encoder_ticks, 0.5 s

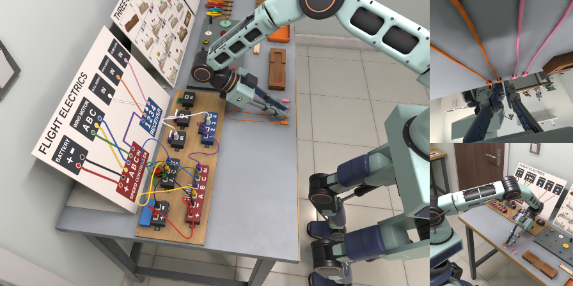R joints 33 73 27 70 -35 103 3, 366 -184 31, -85 0 -53, 0 -100 0, 17. Torso joints 357. Base. Camera 478 473 764, 8 -57 -82, -99 -13 -1
2427,2881,2358,2845,1653,3222,2081,17,357,0,0,2048

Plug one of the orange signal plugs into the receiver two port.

2432,2896,2368,2841,1641,3217,2088,17,357,0,0,2048
